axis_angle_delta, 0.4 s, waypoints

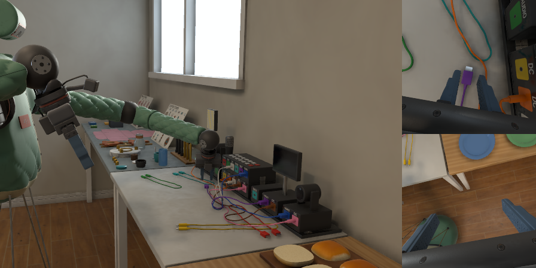R 394 -525 352, 41 8 -91, 20 -98 0, 110. L 829 319 51, 5 42 -91, 99 -11 0, 30. Base. Camera 498 -1392 549, 17 97 -17, 99 -17 2

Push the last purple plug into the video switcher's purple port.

right position: 0.0 0.0 0.0
left position: -0.1 -0.4 -3.4; rotation: 0.11 0.12 0.99 0.5
base: 0.0 0.0 0.0
